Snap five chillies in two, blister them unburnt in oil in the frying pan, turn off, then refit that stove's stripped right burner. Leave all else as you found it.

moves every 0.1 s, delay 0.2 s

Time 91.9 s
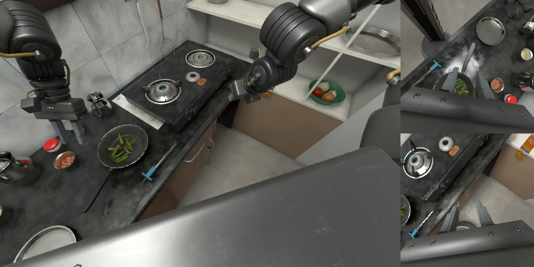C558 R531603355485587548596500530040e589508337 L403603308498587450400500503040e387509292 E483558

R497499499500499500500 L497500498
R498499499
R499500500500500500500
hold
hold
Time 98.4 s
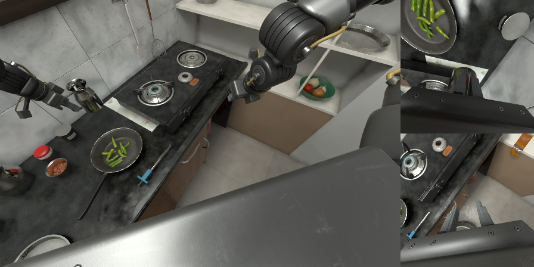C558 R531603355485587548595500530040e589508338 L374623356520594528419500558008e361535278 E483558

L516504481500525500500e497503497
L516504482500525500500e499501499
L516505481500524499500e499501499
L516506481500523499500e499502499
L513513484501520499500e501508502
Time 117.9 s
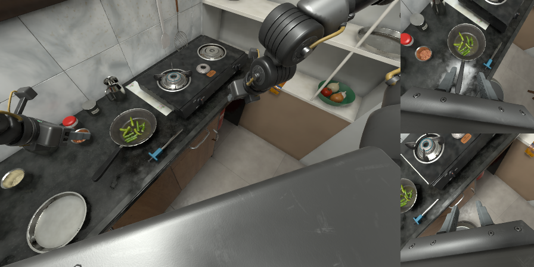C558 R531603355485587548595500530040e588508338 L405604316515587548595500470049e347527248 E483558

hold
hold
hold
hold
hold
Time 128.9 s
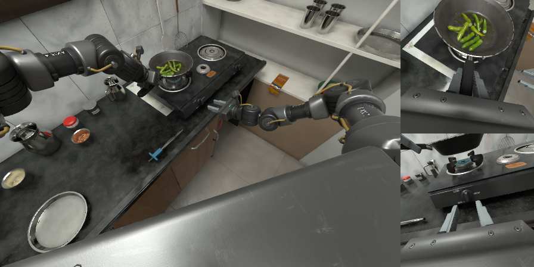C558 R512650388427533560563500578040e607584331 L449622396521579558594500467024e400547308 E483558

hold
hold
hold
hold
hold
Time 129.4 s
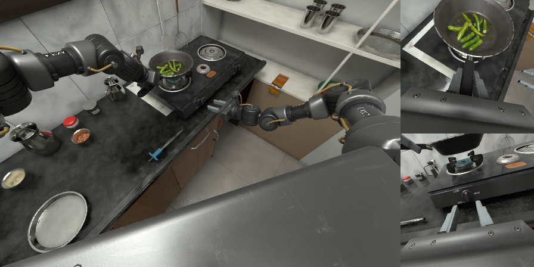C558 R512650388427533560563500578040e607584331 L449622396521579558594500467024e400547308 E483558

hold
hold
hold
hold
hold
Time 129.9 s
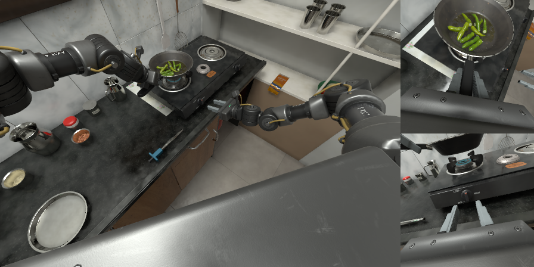C558 R512650388427533560563500578040e607584331 L449622396521579558594500467024e400547308 E483558

hold
hold
hold
hold
hold
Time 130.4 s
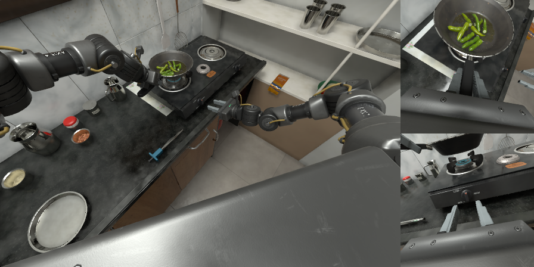C558 R512650388427533560563500578040e607584331 L449622396521579558594500467024e400547308 E483558

hold
hold
hold
hold
hold
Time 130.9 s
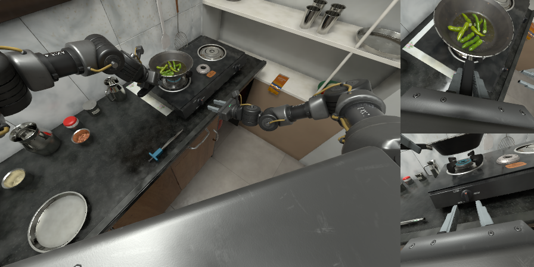C558 R512650388427533560563500578040e607584331 L449622396521579558594500467024e400547308 E483558

hold
hold
L500499500
L500507500502500500500
L500516501500500500500
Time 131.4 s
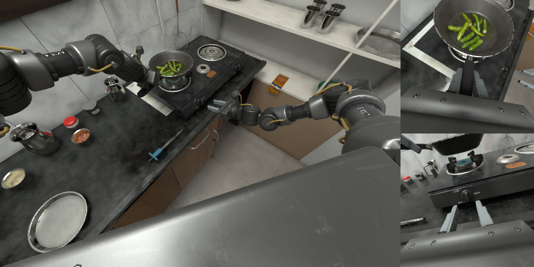C558 R512650388427533560563500578040e607584331 L449622396521579558594500467024e400547308 E483558

L500518500500500500500
L500514501498500501531
L499511498
hold
R501500500
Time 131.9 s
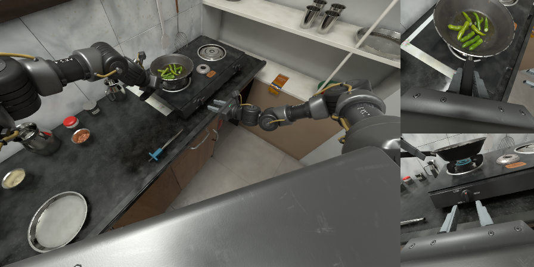C558 R512649389427533560563500578040e607584332 L449629397520580556594500467024e404552309 E483558

hold
hold
hold
hold
hold
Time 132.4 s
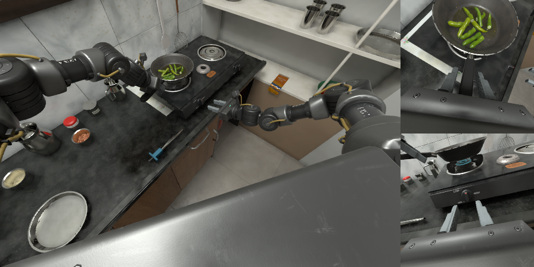C558 R513649389427533560563500578040e607584332 L449629397520581556594500467055e404552309 E483558

hold
hold
hold
L499500500
hold
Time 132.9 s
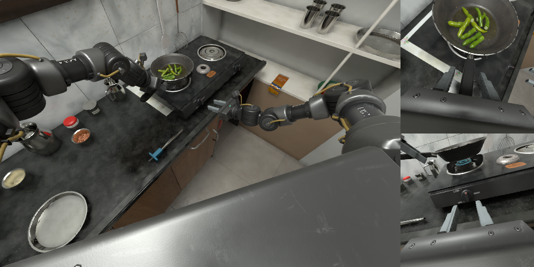C558 R513649389427533560563500578040e607584332 L449629397519581556594500467055e404552309 E483558

hold
hold
hold
R488504508 L497488491
R478509515500500500496 L494475482500499500500
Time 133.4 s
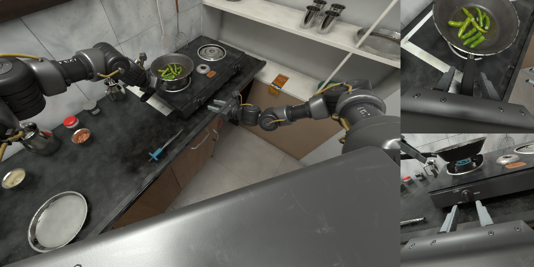C558 R513649389427533560563500578040e607584332 L449629397520581556594500467055e403552309 E483558

R472511518 L489467475500497500500
R476510516500500500494 L485471470499494499497
R481508514500500500494 L481478466499489499500
R486506512500500500494e482505507 L480486463498484500500
R492504507500500500494e488502505 L478491462498481500497e484485488
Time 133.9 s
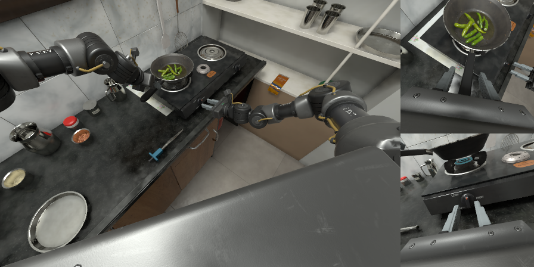C558 R503654396427533559563500578030e595589336 L444618386517581557596500473055e391542303 E483558

R497501503499501501494 L478493463498481500494
R500500500492504506494 L476493463498480499500
R500500499485507512494 L477494462498480499500
R500500499478510518494 L476493461498480500500
R500500499474512522494 L477493461498481500495e498483495
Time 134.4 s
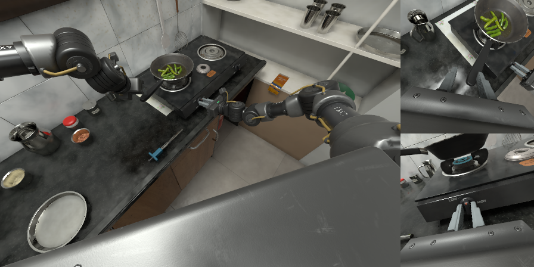C558 R499655398427533559565509575016e592590336 L433613368499582557600498505046e383535298 E483558

R499500498471513524500 L476493461498480500500e502473495
R499499498470513524496 L476494461498480500500e506465495
R499499498470513524500 L476494461498480500500e511460495
R499499498470513524497 L477494461497480499495e514460494
R499499498471513523500 L477493460497480499500e515460493
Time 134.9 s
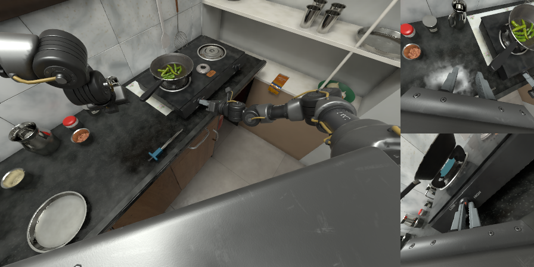C558 R500655399427533560564563544009e595594333 L421609348481583552593498538041e384521295 E483558

R499499498473512522500 L476493460498480500500e512467493
R499499498479509517500 L476494460498480500500e510475493
R499499498485507512500 L477494460497480500495e510474491
R499499498492504507500 L477493460497480500500e508475490
L478493461498481500500e502481490
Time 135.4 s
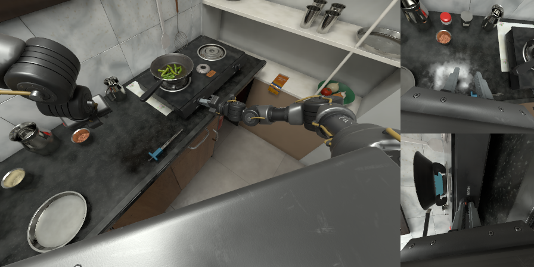C558 R500655399427533560540591498009e596597330 L409606329466585540575498567031e389506291 E483558

R499499498499500501500 L482495468498485500500e498489492
L487497477498489500500
L493498488499494500500
L498499495
L500500499500499500500
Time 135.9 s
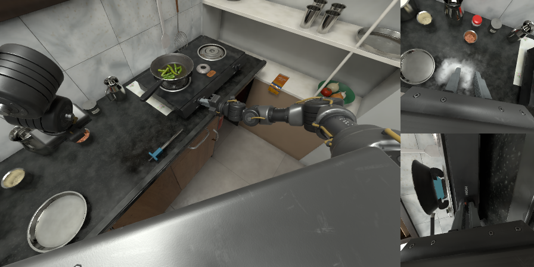C558 R500655399427533560536593493009e596598330 L401603313458586528555500584031e389500287 E483558

hold
hold
hold
hold
hold
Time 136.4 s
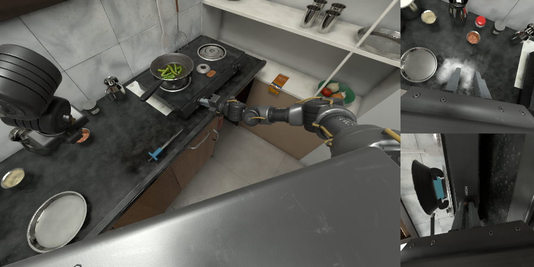C558 R500655398427533560536593492009e596598329 L400603313458586527554500584031e389500287 E483558

hold
hold
hold
hold
hold
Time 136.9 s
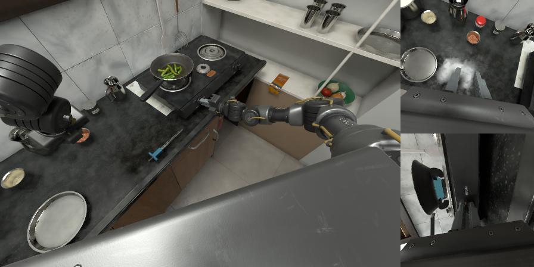C558 R500655398427533560536593492009e596598329 L401603313458586527554500584031e389500287 E483558

hold
hold
hold
hold
hold
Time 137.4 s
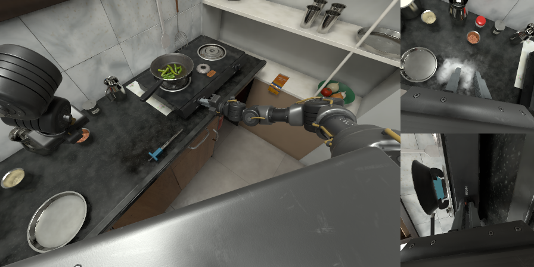C558 R500655398427533560536593492009e596598329 L401603313458586527554500584031e389500287 E483558

hold
hold
hold
hold
hold
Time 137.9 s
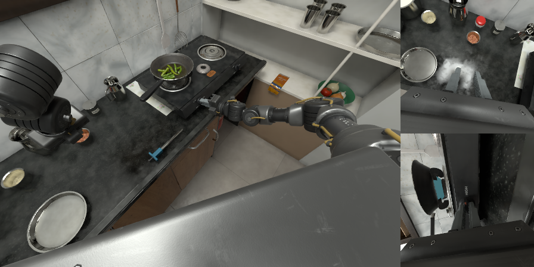C558 R500655398427533560536593492009e596598329 L401603313458586527554500584031e389500287 E483558

hold
hold
hold
hold
hold
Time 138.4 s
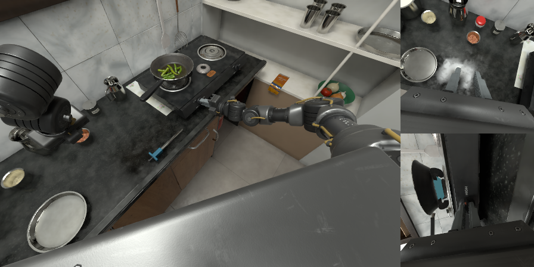C558 R500655398427533560536593492009e596598329 L401603313458586527554500584031e389500287 E483558

hold
hold
hold
hold
hold
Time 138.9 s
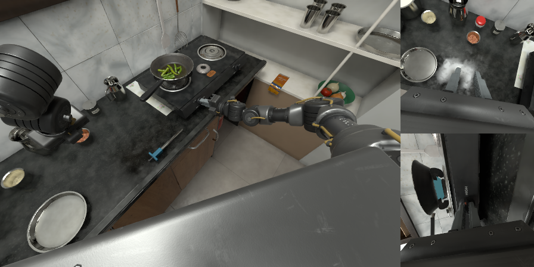C558 R500655398427533560536593492009e596598329 L401603313458586527554500584031e389500287 E483558

hold
hold
hold
hold
hold
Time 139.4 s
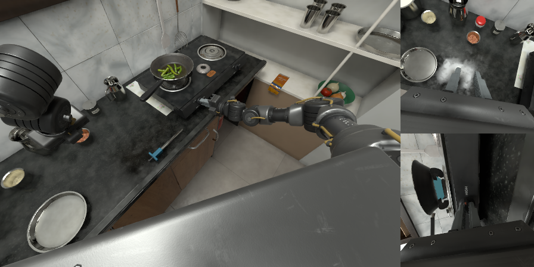C558 R500655398427533560536593492009e596598329 L401603313458586527554500584031e389500287 E483558

hold
hold
hold
hold
hold
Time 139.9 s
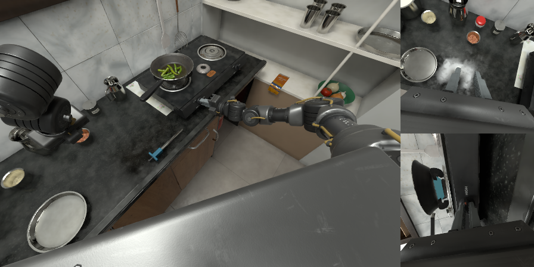C558 R500655398427533560536593492009e596598329 L401603313458586527554500584031e389500287 E483558

hold
hold
hold
hold
hold
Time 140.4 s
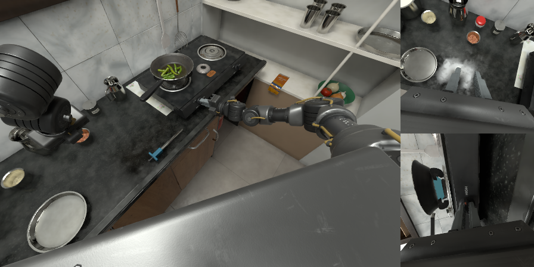C558 R500655398427533560536593492009e596598329 L401603313458586527554500584031e389500287 E483558

hold
hold
hold
hold
hold
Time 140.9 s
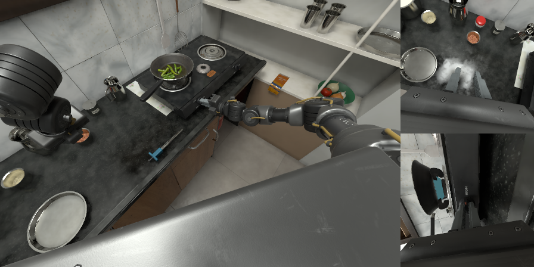C558 R500655398427533560536593492009e596598329 L401603313458586527554500584031e389500287 E483558

hold
hold
hold
hold
hold
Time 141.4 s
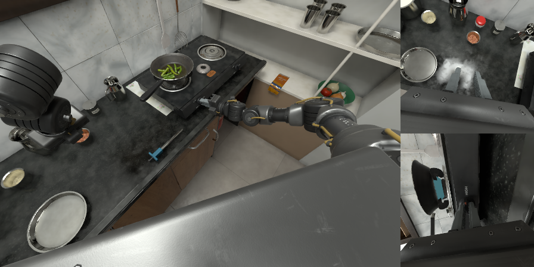C558 R500655398427533560536593492009e596598329 L401603313458586527554500584031e389500287 E483558

hold
hold
hold
hold
hold
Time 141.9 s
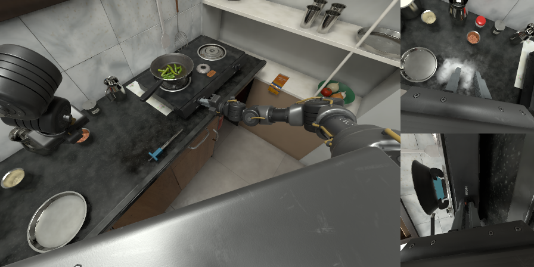C558 R500655398427533560536593492009e596598329 L401603313458586527554500584031e389500287 E483558

hold
hold
hold
hold
hold
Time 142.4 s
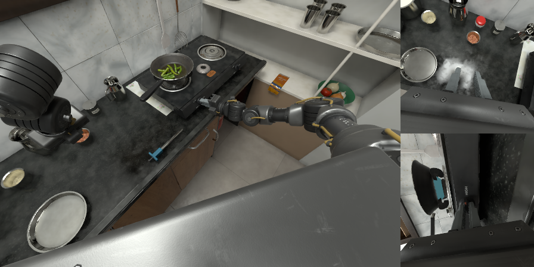C558 R500655398427533560536593492009e596598329 L401603313458586527554500584031e389500287 E483558

hold
hold
hold
hold
hold
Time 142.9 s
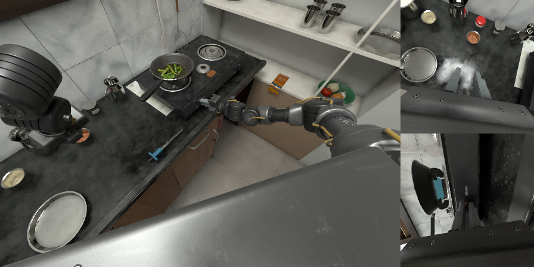C558 R500655398427533560536593492009e596598329 L401603313458586527554500584031e389500287 E483558

hold
hold
hold
hold
hold
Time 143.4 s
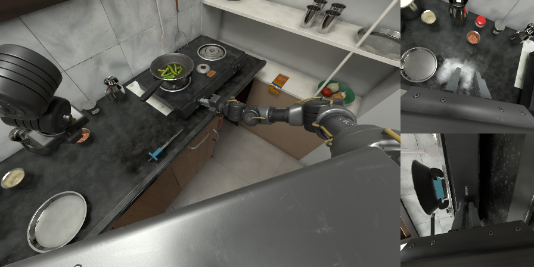C558 R500655398427533560536593492009e596598329 L401603313458586527554500584031e389500287 E483558

hold
hold
hold
hold
hold
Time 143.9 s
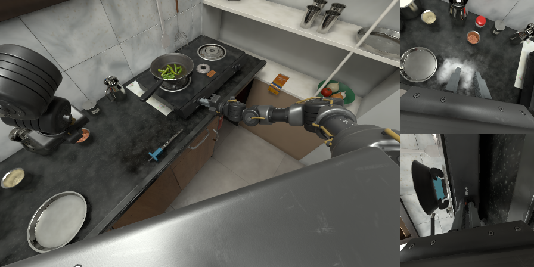C558 R500655398427533560536593492009e596598329 L401603313458586527554500584031e389500287 E483558

hold
hold
hold
hold
hold
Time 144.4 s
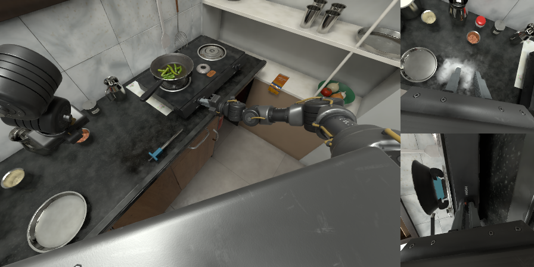C558 R500655398427533560536593492009e596598329 L401603313458586527554500584031e389500287 E483558

hold
hold
hold
hold
hold
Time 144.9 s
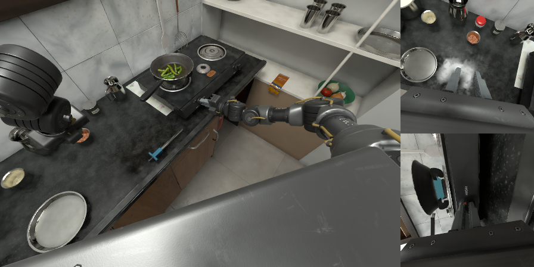C558 R500655398427533560536593492009e596598329 L401603313458586527554500584031e389500287 E483558

hold
hold
hold
hold
hold
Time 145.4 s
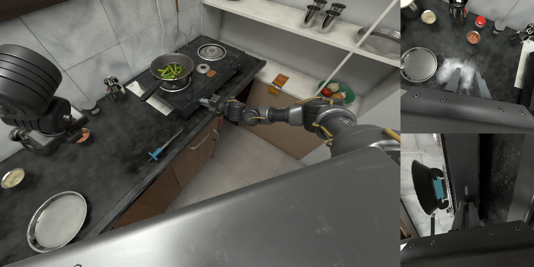C558 R500655398427533560536593492009e596598329 L401603313458586527554500584031e389500287 E483558

hold
hold
hold
hold
hold
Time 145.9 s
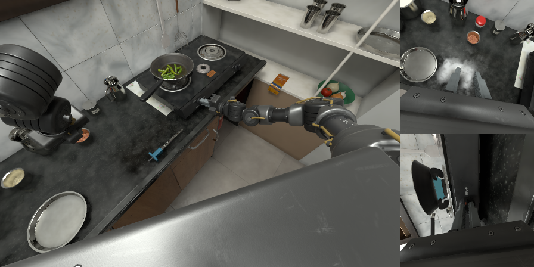C558 R500655398427533560536593492009e596598329 L401603313458586527554500584031e389500287 E483558

hold
hold
hold
hold
hold
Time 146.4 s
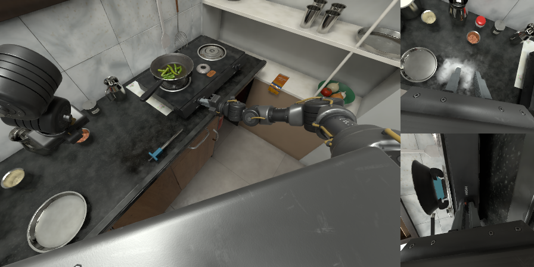C558 R500655398427533560536593492009e596598329 L401603313458586527554500584031e389500287 E483558

hold
hold
hold
hold
hold
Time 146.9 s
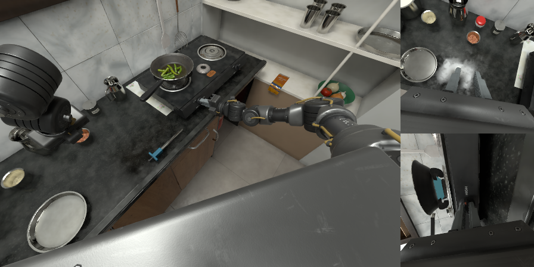C558 R500655398427533560536593492009e596598329 L401603313458586527554500584031e389500287 E483558

hold
hold
hold
hold
hold
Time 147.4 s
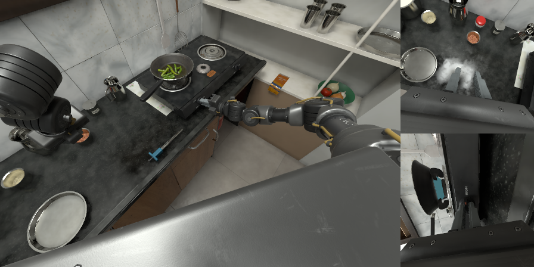C558 R500655398427533560536593492009e596598329 L401603313458586527554500584031e389500287 E483558

hold
hold
hold
hold
hold
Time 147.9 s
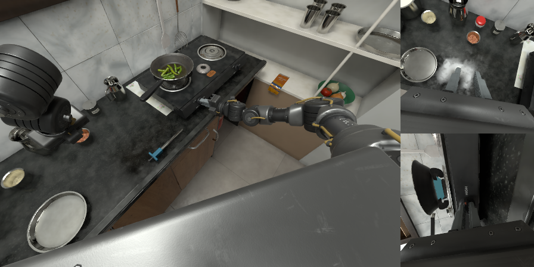C558 R500655398427533560536593492009e596598329 L401603313458586527554500584031e389500287 E483558

hold
hold
hold
hold
hold
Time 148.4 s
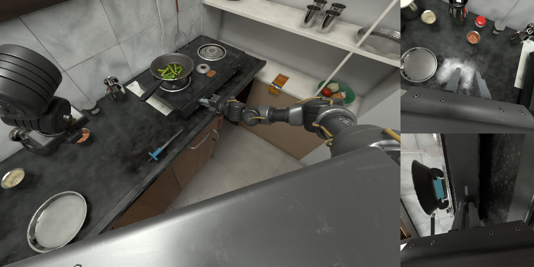C558 R500655398427533560536593492009e596598329 L401603313458586527554500584031e389500287 E483558

hold
hold
hold
hold
hold
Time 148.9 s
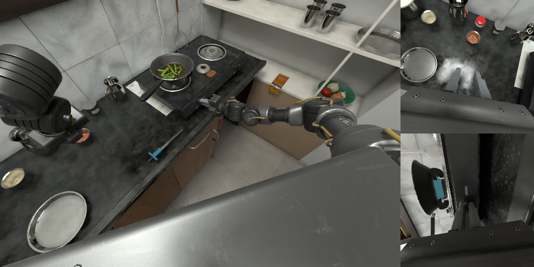C558 R500655398427533560536593492009e596598329 L401603313458586527554500584031e389500287 E483558

hold
hold
hold
hold
hold
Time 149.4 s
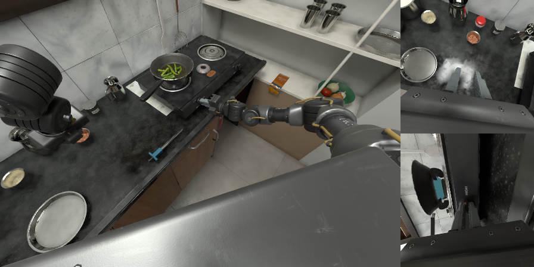C558 R500655398427533560536593492009e596598329 L401603313458586527554500584031e389500287 E483558

hold
hold
hold
hold
hold
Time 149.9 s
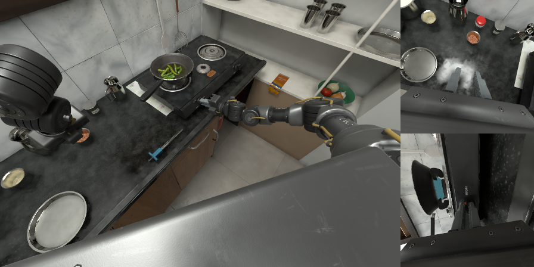C558 R500655398427533560536593492009e596598329 L401603313458586527554500584031e389500287 E483558

hold
hold
hold
hold
hold
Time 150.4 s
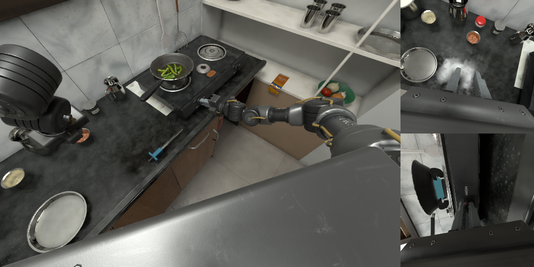C558 R500655398427533560536593492009e596598329 L401603313458586527554500584031e389500287 E483558

hold
hold
hold
hold
hold
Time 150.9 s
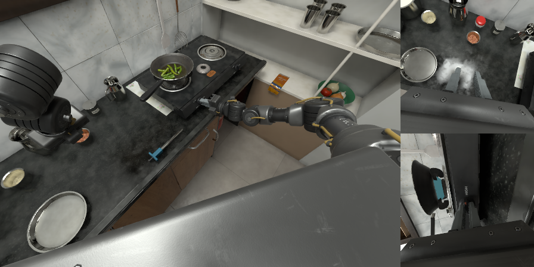C558 R500655398427533560536593492009e596598329 L401603313458586527554500584031e389500287 E483558

hold
hold
hold
hold
hold
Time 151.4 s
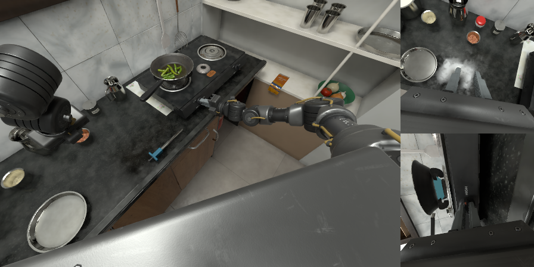C558 R500655398427533560536593492009e596598329 L401603313458586527554500584031e389500287 E483558

hold
hold
hold
hold
hold
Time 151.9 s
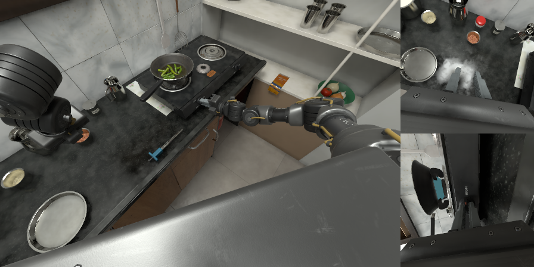C558 R500655398427533560536593492009e596598329 L401603313458586527554500584031e389500287 E483558

hold
hold
hold
hold
hold
